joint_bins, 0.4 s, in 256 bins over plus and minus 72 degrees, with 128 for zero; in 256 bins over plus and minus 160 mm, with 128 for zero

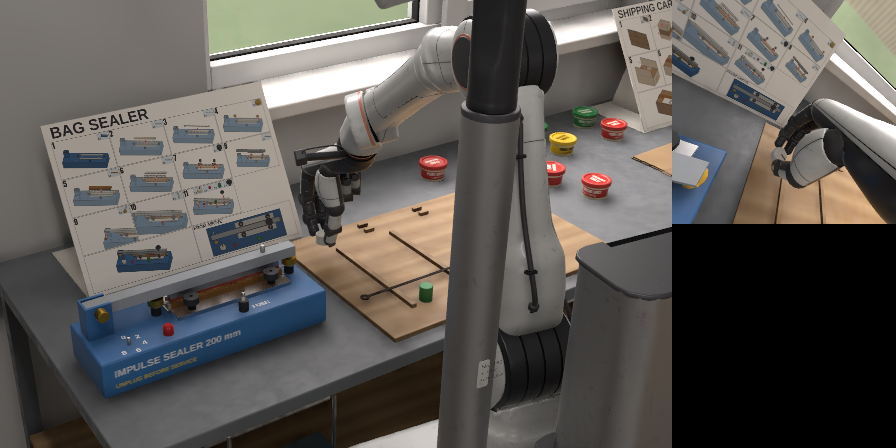R joints 4 9 116 -3 21 -9, 644 -13 76, 0 0 -100, 100 -4 0, 21, tips 21 46 176, 34 89 177, 8 87 178, -14 60 80, -31 59 72. Torso joints 388. Base. Camera -729 631 887, 80 -39 -47, -43 -90 1

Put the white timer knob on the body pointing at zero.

126 120 128 159 143 72 11 128 130 127 128 127 128 127 127 126 128 128 128 128 128 128 128 128 128 128
